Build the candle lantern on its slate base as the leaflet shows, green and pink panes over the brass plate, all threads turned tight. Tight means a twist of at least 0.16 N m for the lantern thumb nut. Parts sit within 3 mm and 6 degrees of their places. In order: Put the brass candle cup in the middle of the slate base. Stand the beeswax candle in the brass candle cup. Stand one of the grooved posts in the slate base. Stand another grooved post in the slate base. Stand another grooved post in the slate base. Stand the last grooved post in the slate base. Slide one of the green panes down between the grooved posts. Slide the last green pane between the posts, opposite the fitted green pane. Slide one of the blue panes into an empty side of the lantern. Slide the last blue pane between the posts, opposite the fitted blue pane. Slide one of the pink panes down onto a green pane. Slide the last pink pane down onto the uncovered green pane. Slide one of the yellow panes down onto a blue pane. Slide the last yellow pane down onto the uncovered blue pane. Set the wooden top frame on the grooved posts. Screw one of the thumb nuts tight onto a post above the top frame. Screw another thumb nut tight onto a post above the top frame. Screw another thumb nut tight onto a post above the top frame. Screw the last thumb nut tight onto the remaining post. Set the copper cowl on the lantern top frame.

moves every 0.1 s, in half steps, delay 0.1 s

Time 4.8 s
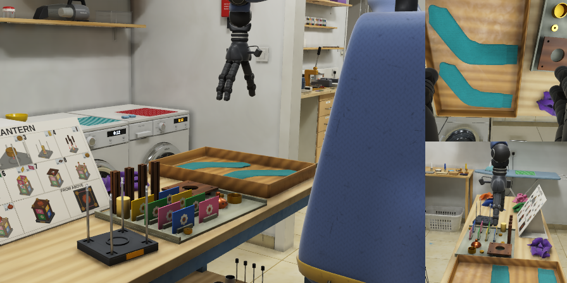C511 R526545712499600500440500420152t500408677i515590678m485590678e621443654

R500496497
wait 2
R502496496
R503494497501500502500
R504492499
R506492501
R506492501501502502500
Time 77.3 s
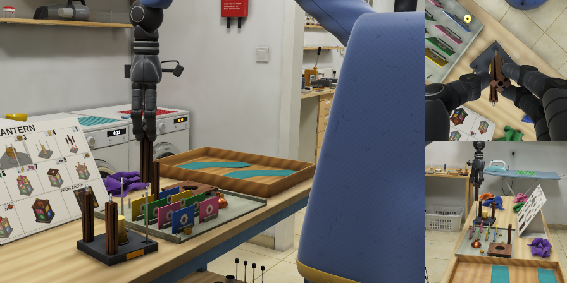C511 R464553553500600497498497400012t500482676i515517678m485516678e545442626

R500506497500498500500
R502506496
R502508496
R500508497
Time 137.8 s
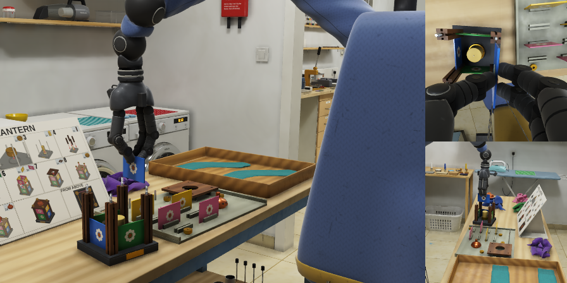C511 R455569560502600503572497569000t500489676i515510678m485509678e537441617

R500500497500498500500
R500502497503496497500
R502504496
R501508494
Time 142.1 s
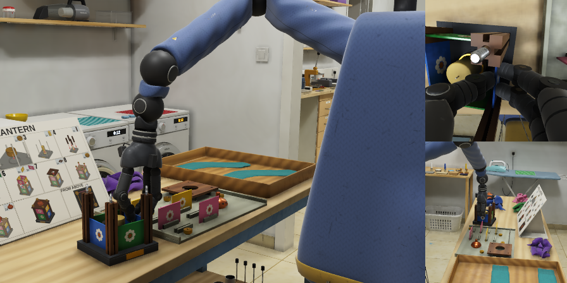C511 R455606561488599490570516569000t500489676i515509677m485509678e534468636

R500498497
hold
Rt500512495i500491496m500491496
R500502497t500504498i500497499m500497499
R501504494t500499500i500501500m500501500
R501506494t500498500i500502500m500502500
Rt500498500i500503500m500502500
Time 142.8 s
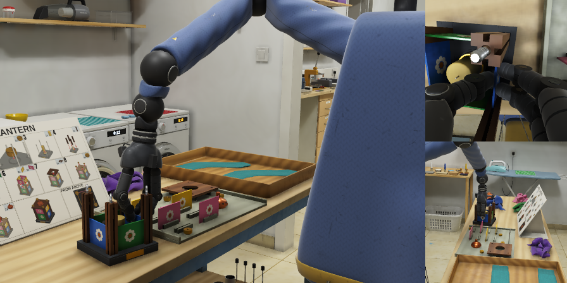C511 R455606560488599490570516569001t500487676i515511678m485510678e534468636

hold
Ri500501500m500501500
hold
R500494497
R500478497
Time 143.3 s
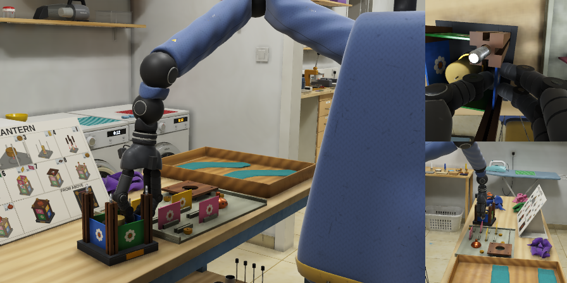C511 R455607560488599489570516569004t500485676i515513678m485512678e534468636

R502456499
R502428499
R502408499m500501500e532446492
R504414505502514499500i500501500
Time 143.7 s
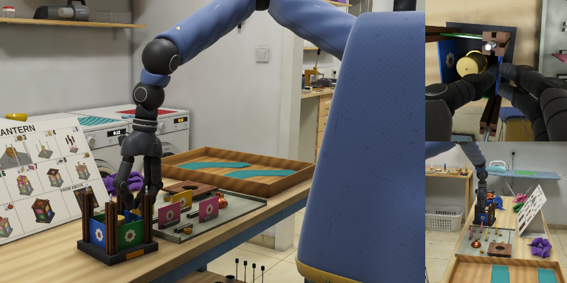C511 R455596560487599489570516569005t500485676i515513678m485512678e537464636

R510436515502532496500t500499500
R518468529503546495500m500501500
R525490537503550495500
R528506541503552495500
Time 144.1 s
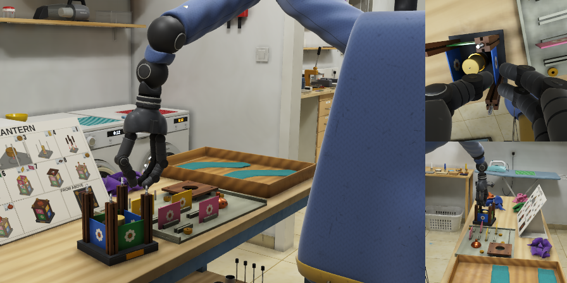C511 R458585565488599494585514551006t500485676i515513678m485513678e543455636

R528512541502552493500e513510516
R526514538502552493500e510510512
R526516538502552493500
R527518537502552493500
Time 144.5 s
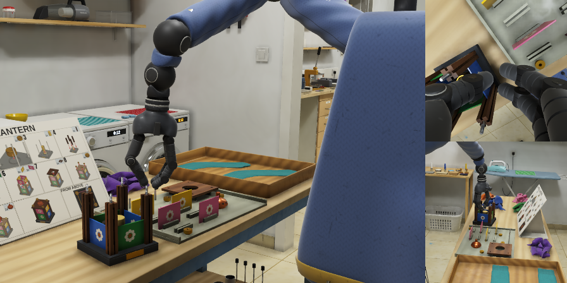C511 R464588574491600499598510516007t500485676i515514678m485514678e547457639

R526518538502552493500
R525520537501552494500
R525524537499552493500e513528526
R525526534498552494500e514526524
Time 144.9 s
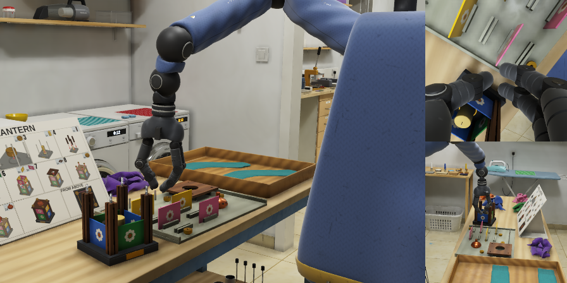C511 R469592582494600501598506483007t500485676i515514678m485514678e550461644

R522530534498552494500
R519532526499548496500
R513534516499542496500
R505522506500528497500
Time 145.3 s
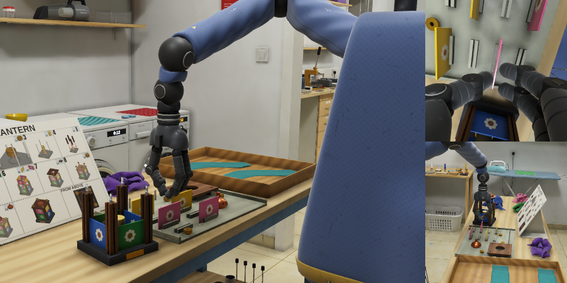C511 R474600589499600500584501445007t500485676i515514678m485514678e553467649

hold
hold
hold
R502512496t500497500i500503500m500503500
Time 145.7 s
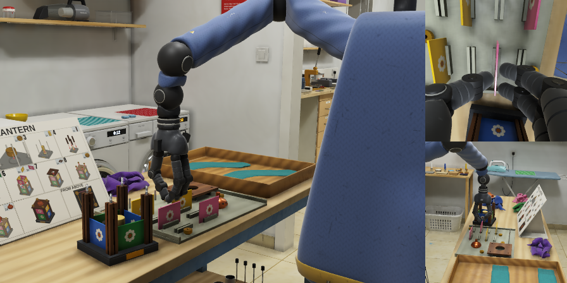C511 R474602590500600500578500438007t500485676i515514678m485514678e552470650

R502528499
R502536499e492522506
R502530499500498500500
R502516496
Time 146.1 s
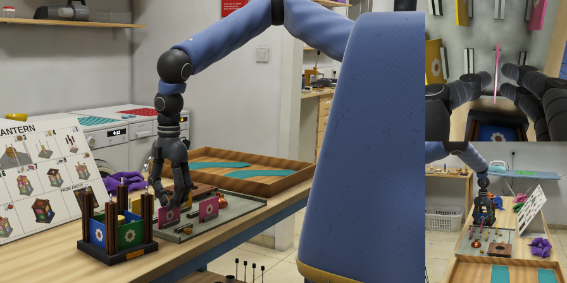C511 R474607590500600500579500438012t500482676i515516678m485516678e551473651

hold
hold
hold
Rt500504500i500497500m500496500
Ri500496500m500495500
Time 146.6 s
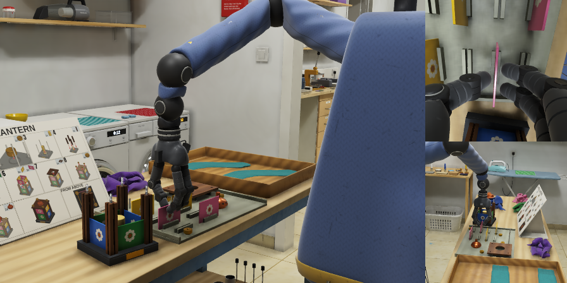C511 R474609590500600500579500439012t500482676i515516678m485517678e550474651

Rt500504500i500496500m500495500
Rt500504500i500496500m500495500
Rt500504500i500496500m500495500
Rt500504500i500496500m500495500
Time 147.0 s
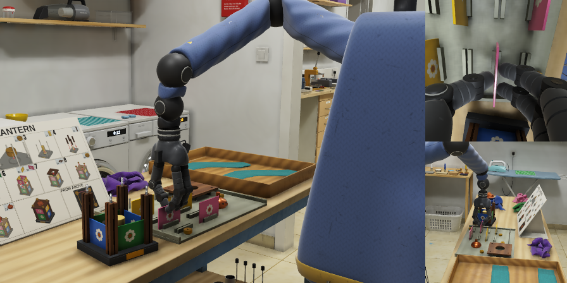C511 R474609590500600500579500439003t500486676i515512678m485511678e550474651

Rt500499500i500495500m500500499
Rt500505497i500497498m500495497
Rt500512495i500493497m500491496
Rt500517492i500491495m500488495
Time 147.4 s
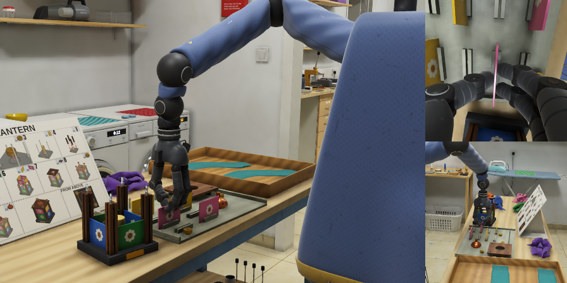C511 R474609590500600500579500439000t500487677i515509678m485510678e550474651

R500496497t500515493
R500478497i500490495
R499456496m500488495
R494434479500504500500
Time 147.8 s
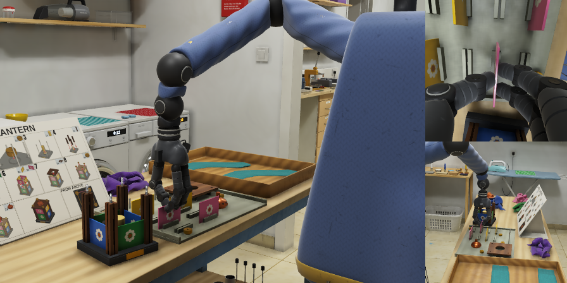C511 R474608590500600500579500439000t500489676i515509677m485509678e550474651

R485424459499506498500e494460477
R474420439499506498500e478456464
R469424427499506498500e469456455
R467426418499506498500
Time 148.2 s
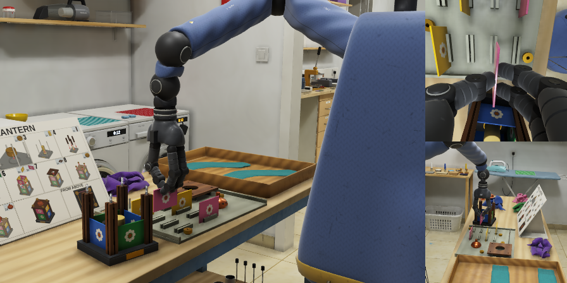C511 R471593583500600499577499436000t500489676i515509677m485509678e550465646

R468428415499506498500
R466430417499506498500
R466432417499506498500
R466436414499506498500e460470445
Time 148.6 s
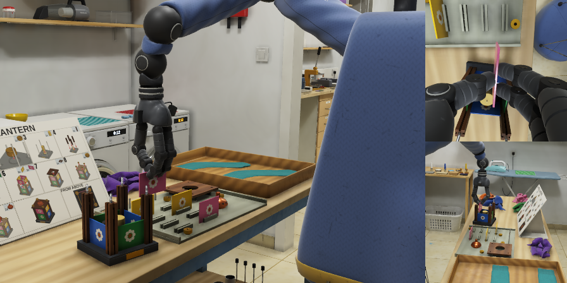C511 R464579566501600499574498433000t500489676i515509677m485509678e542457635

R464438411499508498500e459472440
R465452412499508498500e458480444
R470472421497506500500e458494451
R480502449
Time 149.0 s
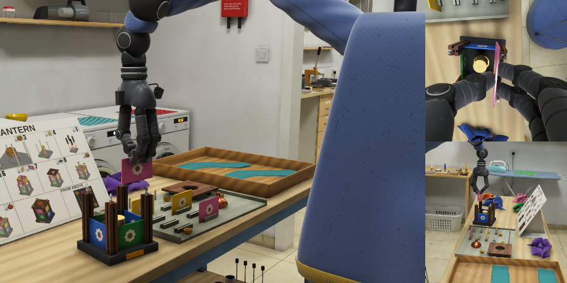C511 R457567549502600498571497429000t500489676i515509677m485509678e533450622

R494524479
R500524497
hold
R500498497500500500500
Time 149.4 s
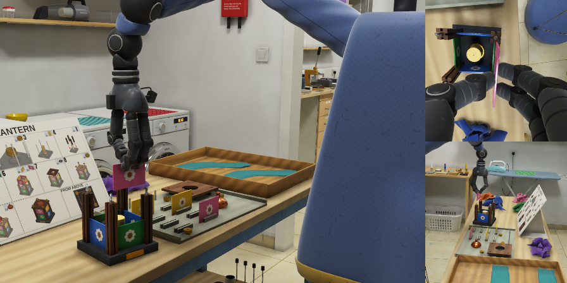C511 R455569543502600497570496428000t500489676i515509677m485509678e528452619

hold
hold
R499502496
R499504496500498500500
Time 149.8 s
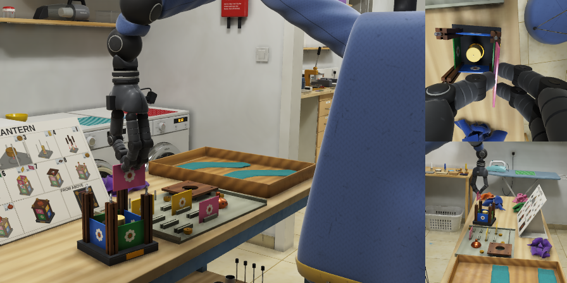C511 R455569542502600497570496428000t500489676i515509677m485509678e528453619

R499506496
R499508496
R500508497
R500508497
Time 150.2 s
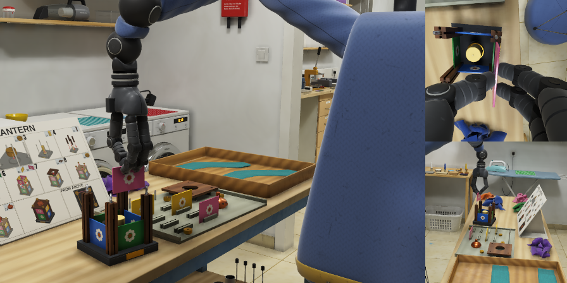C511 R454571542502600497570496429000t500489676i515509677m485509678e527454619

R500508497
R502510496
R502510496
R500508497
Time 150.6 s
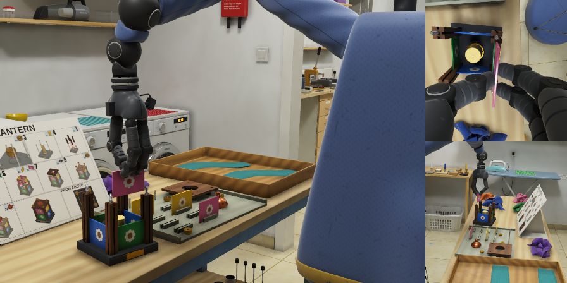C511 R454573542502600497570496429000t500489676i515509677m485509678e527455619

R500508497
R500508497
R500508497
R500508497
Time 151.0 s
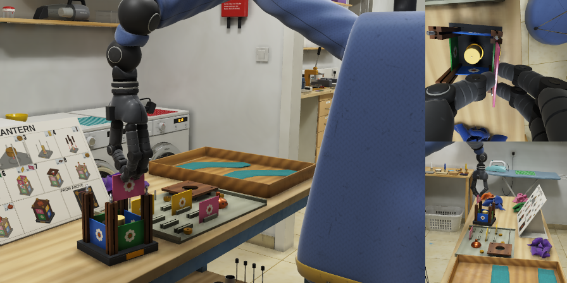C511 R454575542502600497570496429000t500489676i515509677m485509678e526456620

R500508497
R500508497
hold
hold
